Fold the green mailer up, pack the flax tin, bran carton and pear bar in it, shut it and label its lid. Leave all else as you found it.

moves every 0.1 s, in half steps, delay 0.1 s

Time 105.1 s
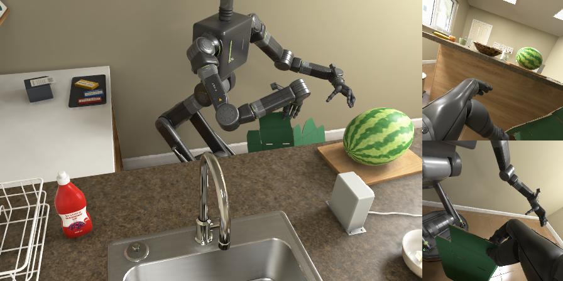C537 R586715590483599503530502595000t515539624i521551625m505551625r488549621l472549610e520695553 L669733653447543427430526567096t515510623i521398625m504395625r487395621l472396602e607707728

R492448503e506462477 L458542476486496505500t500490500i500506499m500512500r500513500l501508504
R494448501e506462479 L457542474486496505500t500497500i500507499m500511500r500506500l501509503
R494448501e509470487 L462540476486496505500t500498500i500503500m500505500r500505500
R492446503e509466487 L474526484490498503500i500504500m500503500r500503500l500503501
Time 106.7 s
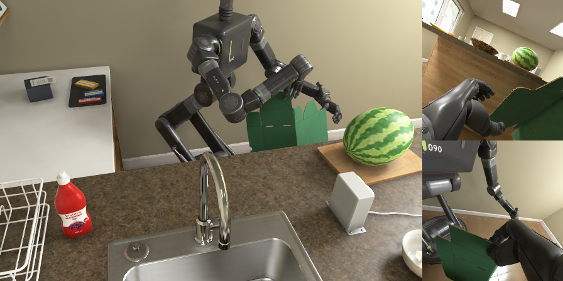C537 R584691592483599503530502595000t515539624i521551625m505551625r488549621l472549610e523680546 L652748637447530420426531560064t515493625i521414626m504414626r488413621l473411609e594719719

L474512462
L474512462
L472512462
L482506476
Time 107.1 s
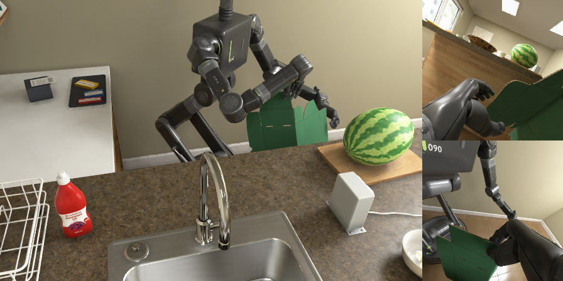C537 R584691592483599503530502595000t515539624i521551625m505551625r488549621l472549610e523680546 L648751629447530420426531560064t515493625i521414626m504414626r488413621l473411609e591722715

hold
hold
hold
hold
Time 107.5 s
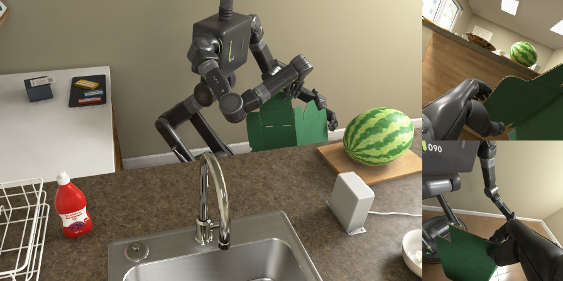C537 R583691592483599503530502595000t515539624i521551625m505551625r488549621l472549610e523680546 L645752626448530420426531560064t515493625i521414626m504414626r488413621l473411609e590723714

hold
L498498502
hold
hold
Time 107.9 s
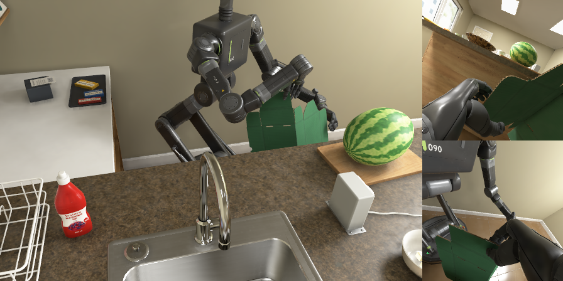C537 R583691592483599503530502595000t515539624i521551625m505551625r488549621l472549610e523680546 L645752626448530420426531560064t515493625i521414626m504414626r488413621l473411609e590723714

hold
Lt500496500i500504500m500505500r500505500l500503500
hold
Lt500496500i500504500m500505500r500505500l499503500
Lt500496500i500505500m500505500r500505500l499503500
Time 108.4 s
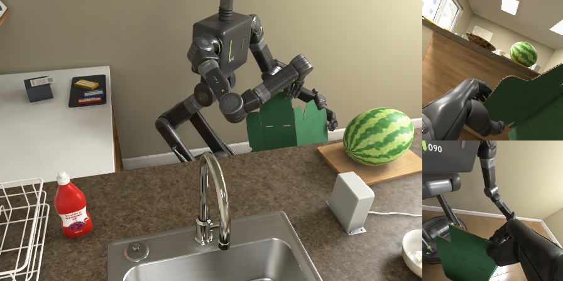C537 R583691592483599503530502595000t515539624i521551625m505551625r488549621l472549610e523680546 L646752626448530420426531560058t515490625i521417626m504417626r488417621l473414610e590723714

Lt500496500m500505500r500505500l500504500
Lt500496500i500505500m500505500r500505500
Lt500496500i501505500m500506500r500505500l500503500
Lt500496500i501506500m500506500r500505500l500503500
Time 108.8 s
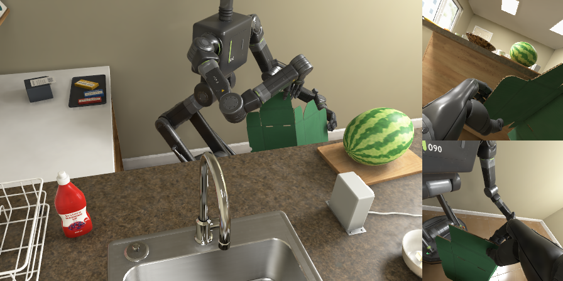C537 R583691592483599503530502595000t515539624i521551625m505551625r488549621l472549610e523680546 L646752626448530420426531560048t515486625i520422626m504423626r488423621l473419610e590723714

Lt500496500i500506500m500506500r500505500l500503500
Lt500495500i500506500m500506500r500505500l500503500
Lt500495500i500506500m500506500r500505500l500503500
Lt500495500i500506500m500506500r500505500l500503500
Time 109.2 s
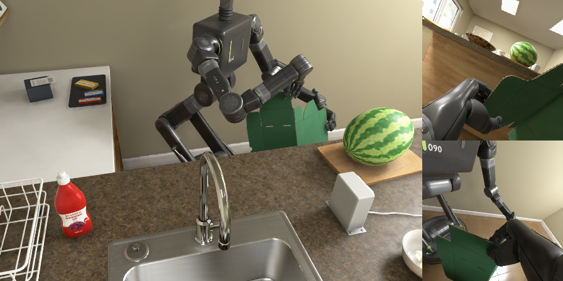C537 R583691592483599503530502595000t515539624i521551625m505551625r488549621l472549610e523680546 L646752626448530420426531560035t515481625i521430626m504431626r488429621l472422610e590723714

Lt500495500i500506500m500506500r500505500l500504500
Lt500495500i500506500m500506500r500505500
Lt500495500i500506500m500506500r500505500l500504500
Lt500494500i500506500m500506500r500505500l500504500
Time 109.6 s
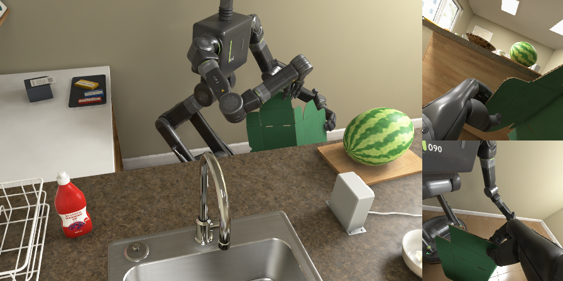C537 R583691592483599503530502595000t515539624i521550625m505551625r488549621l472549610e523680546 L646752626448530420426531560022t515475625i521437626m504438626r488435621l472427610e590723714

Lt500494500i500506500m500506500r500505500l500505500
Lt500495500i500507500m500506500r500505500l500505500
Lt500494499i500507499m500506499r500505500l500506500
Lt499494499i500505499r500505500l500506500
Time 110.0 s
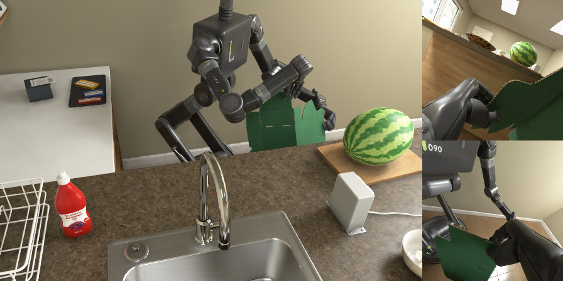C537 R583691592483599503530502595000t515539624i521550625m505551625r488549621l472549610e523680546 L646752626448530420426531560008t516468625i521445626m504446626r488442622l472432610e590723714

Lr500505500l500506500
Lt500495498i499503499m500502499r500507500l500508500
Lt502481492i499511495m501506497r500507500l500512500
Lt504468484i498518491m501510494l501511499
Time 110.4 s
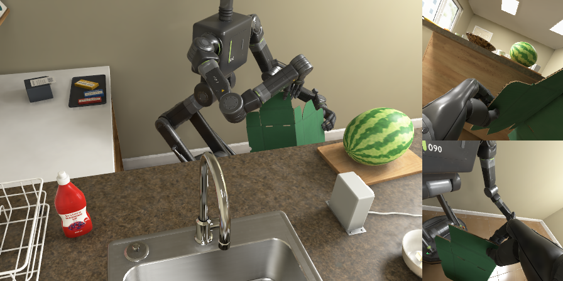C537 R584691592483599503530502595000t515539624i521550625m505551625r488549621l472549610e523680546 L646752626448530420426531560000t515464624i521449625m504449625r487448622l472440610e590723714

Lt505465482i498519490m501510494r501506497l501507499
Lm500510495r502507496
hold
Li498519490
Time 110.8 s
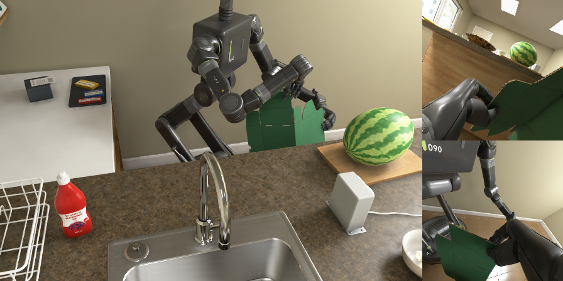C537 R584691592483599503530502595000t515539624i521551625m505551625r488549621l472549610e523680546 L646752626448530420427532560000t515462623i521450625m505450625r487451622l472451609e590723714

Rt505534481i498479489m500496498 Lr501506497
hold
hold
hold
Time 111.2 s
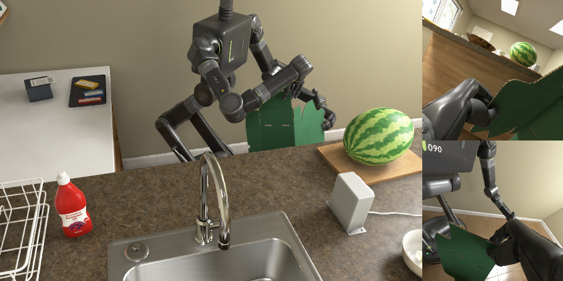C537 R584691592483599503530502595000t515539624i520551625m505551625r488549621l472549610e523680546 L645752626448530420427532560000t515462623i520450625m502451625r488451622l472451609e590723714

hold
hold
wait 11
Rt504533482 Lm503510494
R498496500500500496500 L502492504502498500500
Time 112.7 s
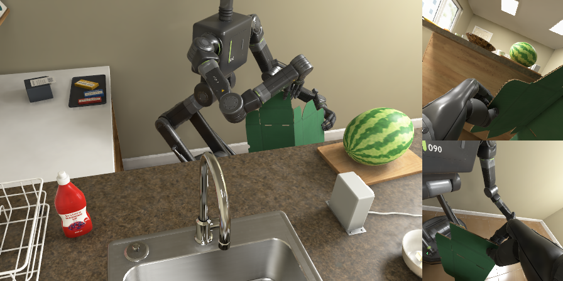C537 R584691592483599503530502595000t515539624i520551625m505551625r488549621l472549610e523680546 L645752626448530420427532560000t515462623i520450625m502451625r488451622l472451609e590723714

R500494500503500494500 L507480509506498497500e506496524
R500492498505500493500 L511468515507500493500m498509495e509492535
R498490498509498491500 L516458519509500491500
R500488498509498489500 L518452520511498491500
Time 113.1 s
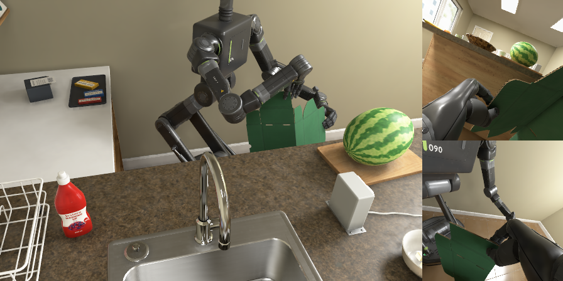C537 R584691591486599505530499595000t515539624i520551625m505551625r488549621l472549610e522680546 L647749628449533421427532561000t516462623i521450625m507450625r488451622l472451609e591722718

R500488498511498487500 L522444524511498489500
R500488498513500487500 L523438526513498487500
R500492498515500485500 L525432528515500487500
R504490498517498484500 L525428528517500486500
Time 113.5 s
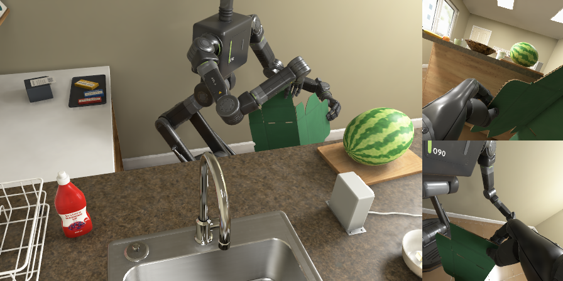C537 R584689591493599513528490595000t515539624i520551625m505551625r488549621l472549610e520682545 L651739632452543423429533562000t515462623i521450625m504450625r488451622l472451609e594719726

R504492498516498482500 L527424530517498484500
R506494499518498482500 L529418531518498482500
R506498501518498482500 L527416532518498482500
R508498503520500480500 L527414530520498482500
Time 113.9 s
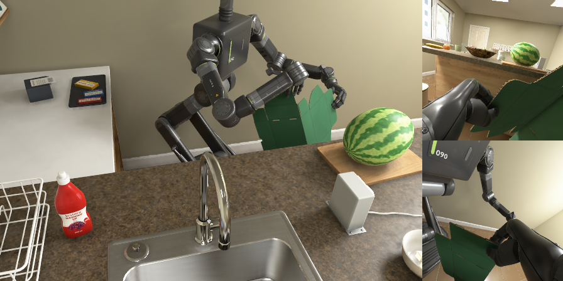C537 R586688591504597524525476594000t515539624i520551625m505551625r488549621l472549610e517686546 L657726638458556428432533565000t515462623i521450625m504450625r488451622l472451609e600711735

R511500505520500480500 L527410530520498482500t504467483m501510495r501507496e542434540
R513502505520498480500 L527408530520498480500
R517506508520498480500 L527410530522498480500
R519508510520498478500 L525412528522498480500
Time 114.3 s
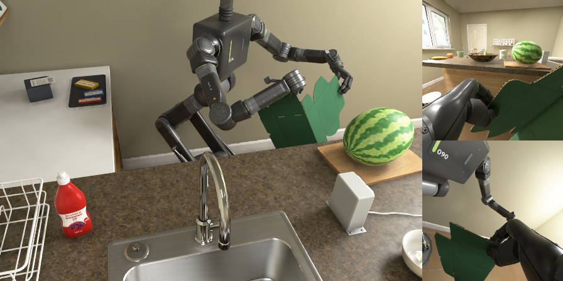C537 R589688593515591537520460589000t515539624i520551625m505551625r488549621l472549610e514691548 L664709645468570437435532569000t515462623i520450625m504451625r487451622l472451609e608699743

R521510512522500478500 L525412526522498480500
R521512514522498478500 L522412524520498480500
R524514516522498480500 L522414524522498480500
R526514518520498480500 L518418522520498482500
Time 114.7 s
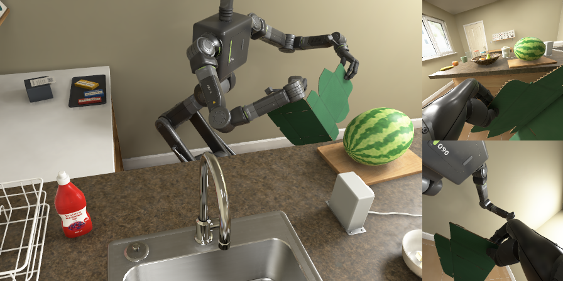C537 R594690596527582551512445583000t515539624i520551625m505551625r488549621l472549610e514698553 L670693650479582447439531573000t515462623i520450625m504451625r487451621l472451609e614687746

R526514520520500480500 L518420520520496482500
R526514522518500480500 L516426519520498482500
R528516523518500480500 L516428517520498482500
R530514523516500482500 L513434515518498482500
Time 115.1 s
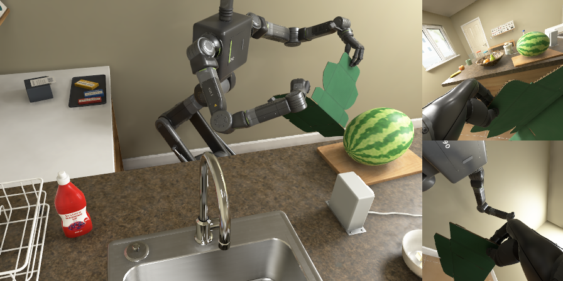C537 R600693600536570561503433574000t515539624i520551625m505551625r488549621l472549610e516705559 L674678655491591459441528576000t515462623i520450625m504451625r487451621l472451609e620678745

R528514523517500484500 L513438513517498484500
R528512523515500485500 L511444511515498485500
R526514522515500485500 L509448511515498487500
R524512520513500487500 L507456509513498487500
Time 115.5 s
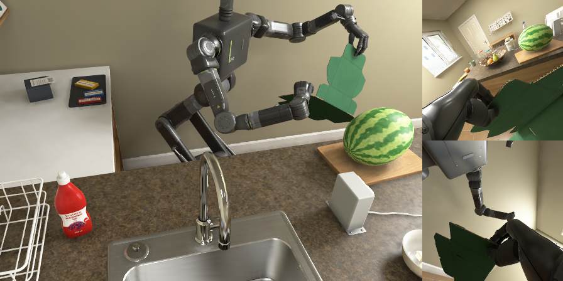C537 R607695605543558569495425566000t515539624i520551625m505551625r488549621l472549610e520710567 L678667658502595470444526579000t515462623i520450625m504451625r487451621l472451609e624671741

R522510520511500489500 L507460507511498489500
R520508518509500491500e516504519 L505466506509498489500
R515506515509500491500 L502470504509498491500
R511504511 L500476504
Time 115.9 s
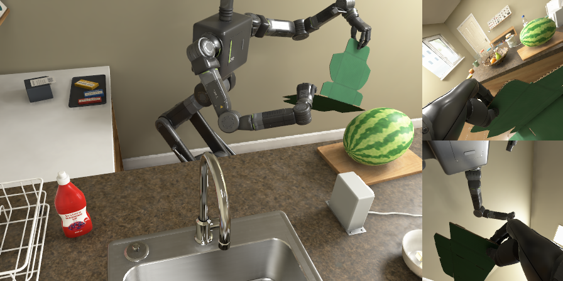C537 R612697609547549574489421560000t515539624i520551625m505551625r488549621l472549610e524712572 L680659660509597477445524580000t515462623i520450625m504451625r487451621l472451609e626666739

R505500506504500496500 L498486502504500498500
Rt503533483i498478489m500495498 L498494500
hold
hold
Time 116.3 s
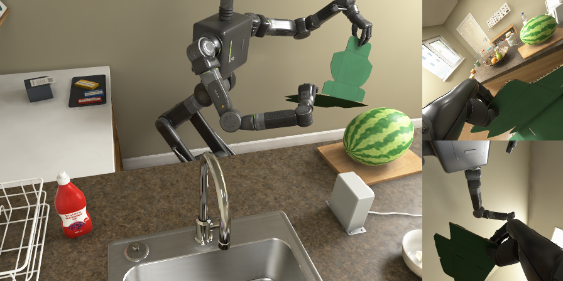C537 R614698611547546575486419558000t515539624i521551625m505551625r488549621l472549610e525712574 L681657661512597480446523581000t515462623i520450625m504451625r487451621l472451609e627664738

R496498498i497480489m500495497
R496498498500502500500
hold
L496496498
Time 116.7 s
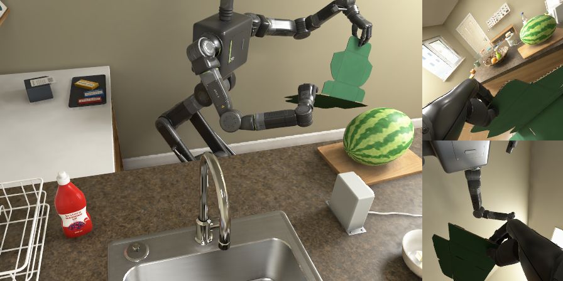C537 R614698611548546575486419558000t515539624i522551625m504551625r488550621l472549610e525712574 L681657661512597480446523581000t515462623i520450625m504451625r487451621l472451609e627664738

hold
hold
Rt501518493i498490496m500498499r501496498
Rt500499500i500499500m500499500r500499500
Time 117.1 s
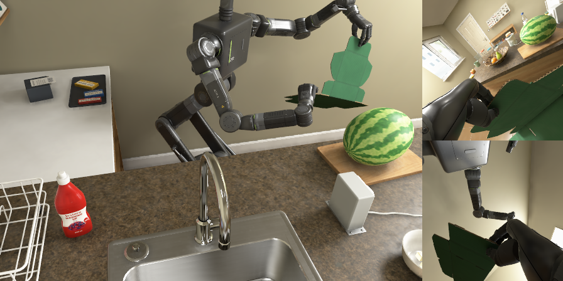C537 R614698611548546575487419558000t515539624i522551625m504551625r488550621l472549610e525712574 L681657661512597480446523581000t515462623i520450625m504451625r487451621l472451609e627664737

Ri500501500m500501500r500501500l500501500
Rt500499500i501501500m500502500r500502500l500502500
Rt500500499i500503500m500503500r500503500l500503500
Rt500499500i500503500m500503500r500503499l500504500
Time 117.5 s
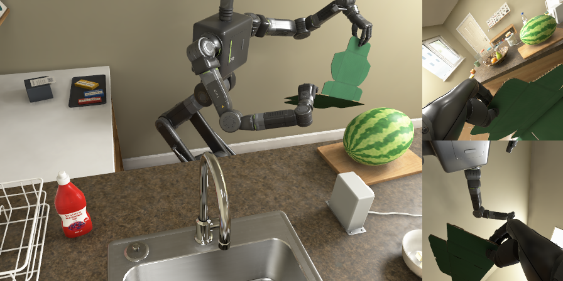C537 R614698611548546575487419558001t515536624i522552625m504552625r487552622l472550609e525712574 L681657661512597480446523581000t515462623i520450625m504451625r487452621l472451609e627664737

Rt500492500i500510500m500509500r500510500l499512500
Rt500485500i500514500m500513500r500514500l500518500
Rt500484500i500518500m500516500r500517500l500521500
Rt500488500i499514500m500515500r500511500l501515500
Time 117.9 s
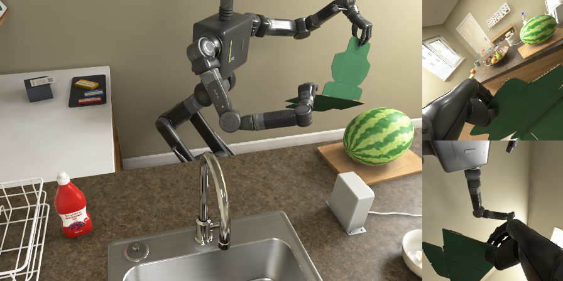C537 R614698611548546575487419558018t515528624i522562625m504561625r487562622l471562610e525712574 L681657661512597481446523581000t515462623i520450625m504451625r487452621l472451609e627664737

Ri499509500r500510500l501510500
hold
hold
hold
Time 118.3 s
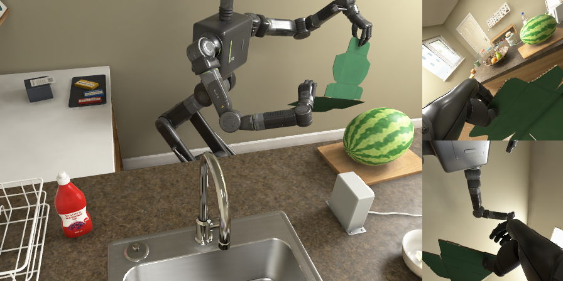C537 R614698611548546575487419558045t515516624i521576625m504576625r487576622l472578610e525712574 L681657661512597481446523581000t515462623i520450625m504451625r487453621l472451609e627664737

hold
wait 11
R493494493
R486486479
R479480468
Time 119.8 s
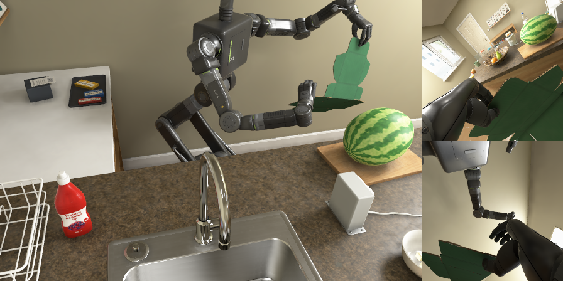C537 R613698610548546575487419558045t515516624i521576625m504576625r487577622l473579610e524712574 L681657661512597481446523581000t515462623i520450625m504451625r487453621l472451609e627664738

R474476464 L496496498
R474476464 L492500501502496496500
R474476464 L484510506507492491500t503468483m501509494r501504498
R479478466497504506500t500501500 L477516510511490487500
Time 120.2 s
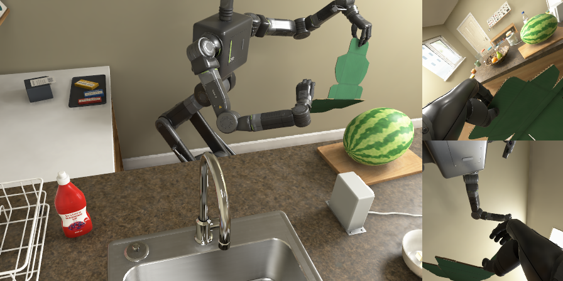C537 R609693603548546575487419558045t515516624i521576625m504576625r487577622l473579610e522711570 L680657661514597482445523580000t516462623i520449625m504452625r488454620l472451609e627664738

R485480469492514517500 L473518511511490485500
R491484471488522523500 L471526509511488487500i498521489r501502499
R493484473487524527500 L466538505513486487500
R495484472485524528500 L462548500511486489500
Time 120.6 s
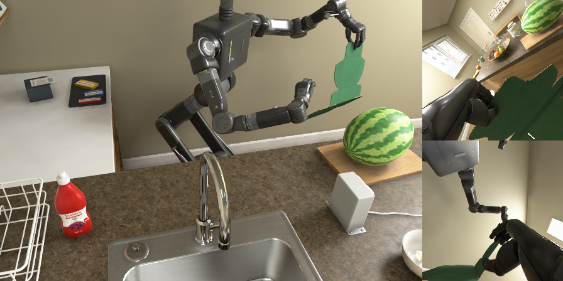C537 R607691597549556567502422563045t515517624i521576625m504576625r487577622l473579610e517709565 L676662663524597491441522577000t516462623i521449625m504452624r488454620l472451609e624666743

R495484472485524528500e472468454 L459556492509488491500
R495484470485526528500e474466454 L459560488507488493500
R495484470485526528500e478464458 L458564484506490495500
R495484472485526528500 L460564482504490496500
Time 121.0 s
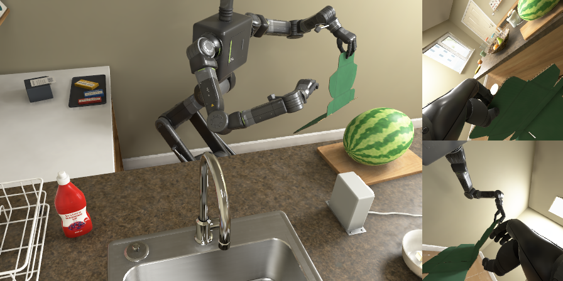C537 R606688590547572552528432568045t515517624i521576625m504576625r487577622l473579610e512704556 L669674662531595499435522573000t516462623i522449625m504452624r488453620l472451609e621669748

R495484472485524528500 L460564482504492498500
R495486472485524528500 L460564482504492498500
R497484472485526528500 L460564482504492498500
R497486472485526528500 L460564482504490498500
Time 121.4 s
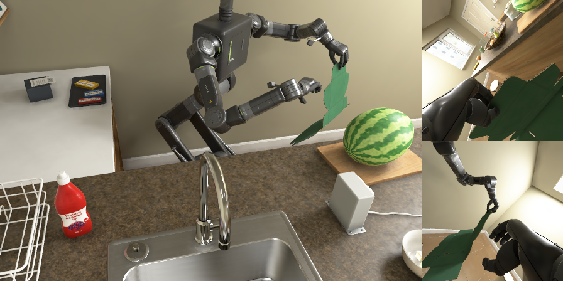C537 R606686584539585536551447568045t515517624i521576625m504576625r487577622l473579610e509696549 L661687659533594503432522570000t516462623i522449625m504452624r488453620l472451609e619674748

R498484474485524528500 L462564482504490498500
R498486474485524528500 L462564482504492498500e496532482
R497486472485524528500 L462564482504492496500e494534480
R496488478488520521500 L460564482504492496500e494538476
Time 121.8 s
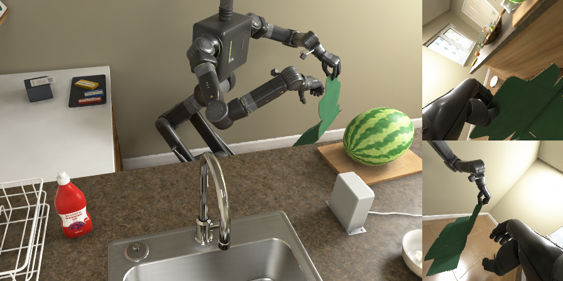C537 R605684578527594521571466562045t515517624i521576625m504576625r487577622l473579610e511687544 L654700655534594507428521566000t516462623i522449625m504451624r488453620l472451609e618681745

R497492488493512511500 L460564482504490498500e492542475
L460564482504490498500
L462564480504492498500
L468550485502494498500
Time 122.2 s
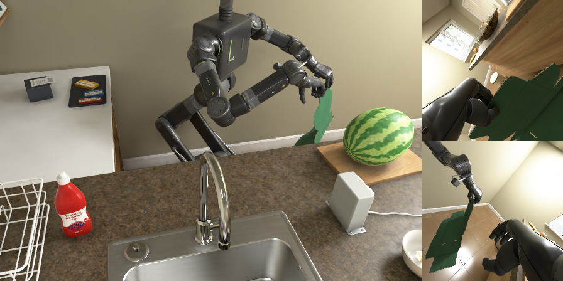C537 R605683576521597515577474558045t515517624i521576625m504576625r487577622l473579610e512682543 L647713652536593511424522562000t516462623i522449625m504451624r488453620l472451609e617689740

L481526494
hold
Lt502468484m501508495r500502499
hold
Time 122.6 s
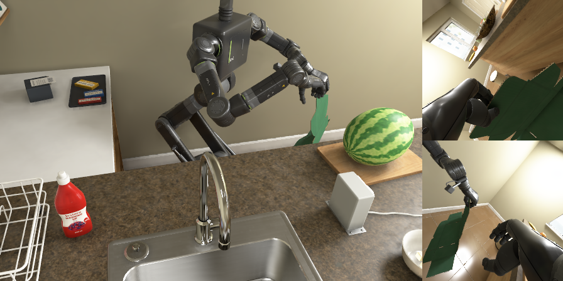C537 R605684576521597515577474558045t515517624i521576625m504576625r487577622l473579610e512682543 L644718650536593512423522560000t516462623i522449625m504451624r488453620l472451609e615694737

hold
hold
L500496500
L502498502
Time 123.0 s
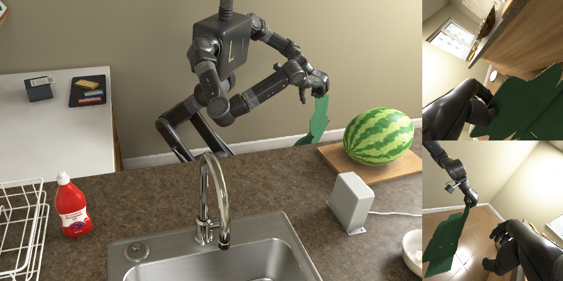C537 R605684576521597515577474558045t515517624i521576625m504576625r487577622l473579610e512682543 L644718650536593512423522560000t516462623i522449625m506451624r487453621l472451609e615693737

L500498502
hold
hold
hold
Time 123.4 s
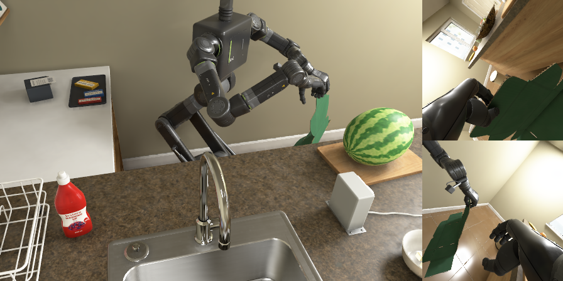C537 R605684576521597515577474558045t515517624i521576625m504576625r487577622l473579610e512682543 L644719650536593512423522560000t516462623i522449625m506451624r487453621l472451609e615693737

B500500499
B500500494
B500501488
L498496500 B500501481
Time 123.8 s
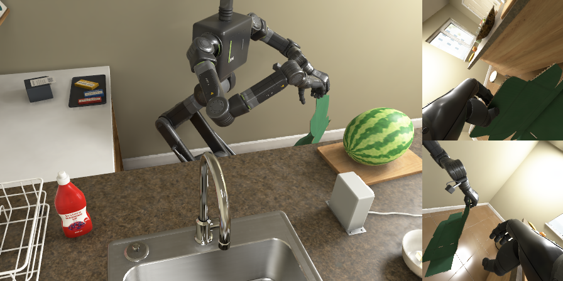C537 R604684575521597515578474557045t515517624i521576625m504576625r487577622l473579610e511682543 L644719649536593512424522561000t516462623i522449625m506451624r487453621l472451609e615693737

B499501475
B499501469
B499501464
B500502458
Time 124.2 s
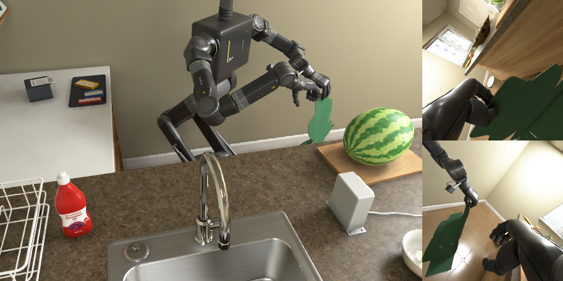C537 R596684569522597513582474551045t515517624i521576625m504576625r487577622l473579610e502682544 L642718639537593509429522567000t516462623i522449625m506451624r487453621l472451609e620693730

B499502451
B499502446
B499502442
B499503437
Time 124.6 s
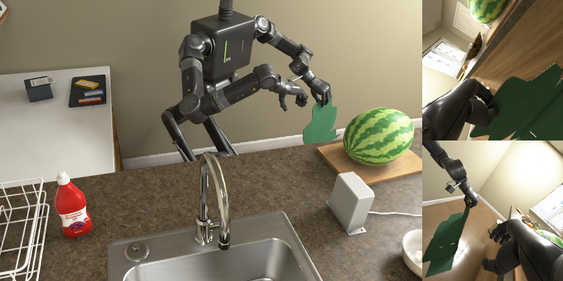C537 R581684558524597510589474538045t515517624i521576625m504576625r487577622l473579610e485682548 L637718621538593503440522577000t516462623i522449625m506451624r487453621l472451609e629693715

B499503434
B499503428
B499503426
B499503424
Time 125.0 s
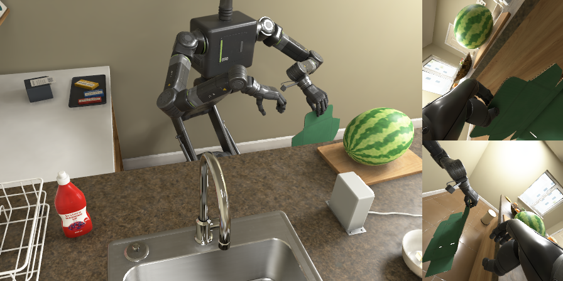C537 R558684548526597505595474518045t515517624i521576625m504576625r487577622l473579610e463682557 L626719598538593495457522588000t516462623i522449625m506451624r487453621l472451609e637693692

B499504420
B499504419
Li497522488m499509495r501503499 B498503416
B498503415
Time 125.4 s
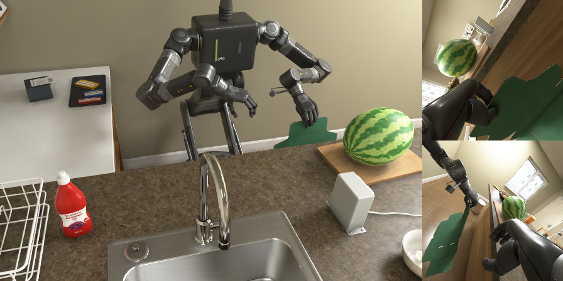C537 R529684543526597498596474495045t515517624i521576625m504576625r487577622l473579610e439682574 L607718575535593486480522595000t516462623i522449625m506451624r487453621l472451609e640693664

B499504415
B499504414
B499503415
B499503415
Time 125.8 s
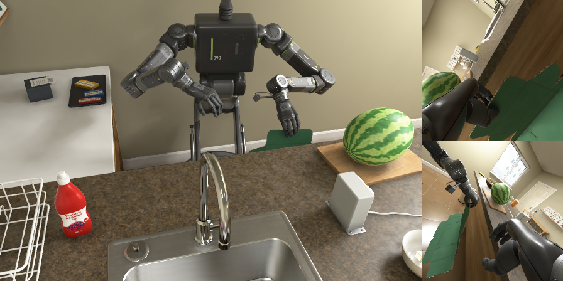C537 R498684545525597492592474471045t515517624i521576625m504576625r487577622l473579610e419682598 L581719556531593478505522597000t516462623i521449625m505451624r488453621l472451609e636693634

B499504417
B498504418
B498503421
B499503424
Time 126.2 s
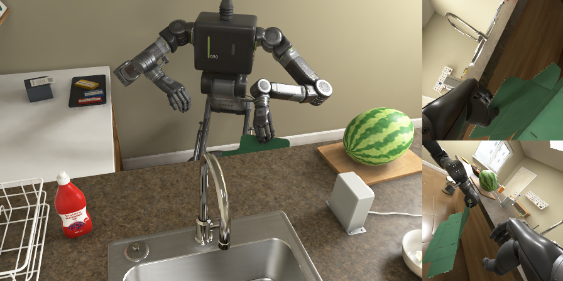C537 R469684555522597486582474449045t515517624i521576625m504576625r487577622l473579610e405682626 L552718545524593471529522593000t516462623i521449625m505451624r488453621l472451609e625693606

B499503426
B499503430
B499503434
B499503439
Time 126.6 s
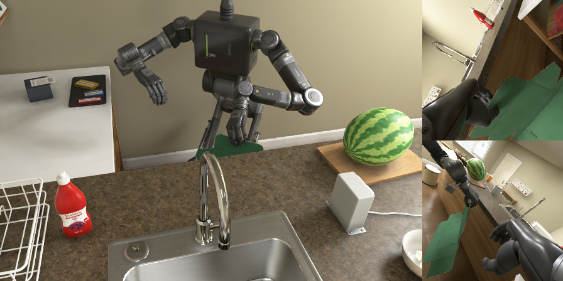C537 R446684569518597481569474432045t515517624i521576625m504576625r487577622l473579610e400682653 L525719541517593466548522585000t516462623i521449625m505451624r488453621l472451609e609693585

B499502444
B499502448
B499502454
B499502459
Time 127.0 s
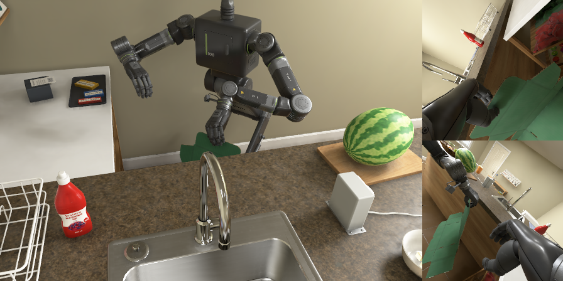C537 R431684583515597479556474422045t515517624i521576625m504576625r487577622l473579610e399682674 L505718542512593464562522575000t516462623i521449625m505451624r488453621l472451609e594693571

B500501465
B500501470
B500501477
B499501483
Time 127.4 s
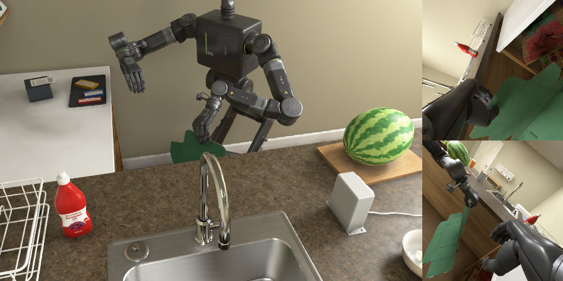C537 R423684592513597477548474416045t515517624i521576625m504576625r487577622l473579610e401682687 L492719544508593463569522569000t516462623i521449625m505451624r488453621l472451609e583693563

B500501490
Lt502469484i497523487m500508496r501503498 B500500495
B500501492
B499503482
